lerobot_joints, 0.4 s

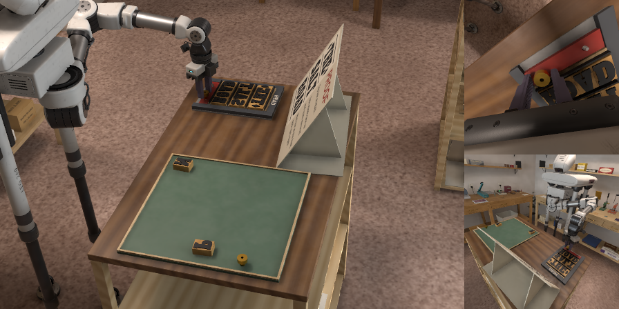R joints -109 109 92 109 73 82 -158, 518 382 46, 1 1 -100, 34 94 1, 31. Torso joints 611. Base. Camera 1181 -1363 1226, -25 75 -61, 96 28 -5
{"j1.pos": -109.5, "j2.pos": 108.9, "j3.pos": 91.7, "j4.pos": 108.9, "j5.pos": 73.1, "j6.pos": 82.1, "j7.pos": -158.1, "grip.pos": 28, "t1.pos": 610.6, "forward.pos": 0.0, "left.pos": 0.0, "turn_left.pos": 0.0}

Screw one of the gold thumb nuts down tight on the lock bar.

{"j1.pos": -109.5, "j2.pos": 108.8, "j3.pos": 91.7, "j4.pos": 108.9, "j5.pos": 73.1, "j6.pos": 82.1, "j7.pos": -158.1, "grip.pos": 16, "t1.pos": 610.6, "forward.pos": 0.0, "left.pos": 0.0, "turn_left.pos": 0.0}
